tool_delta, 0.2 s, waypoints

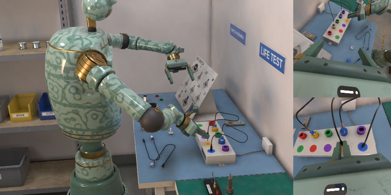R 237 806 1606, 77 61 19, 23 0 -97, 8. L 159 649 1953, 25 63 -73, -95 0 -33, 110. Base. Camera 898, -2 35 93, 100 4 0

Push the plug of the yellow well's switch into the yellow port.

R497500504500500499492 L500500500 B500500500
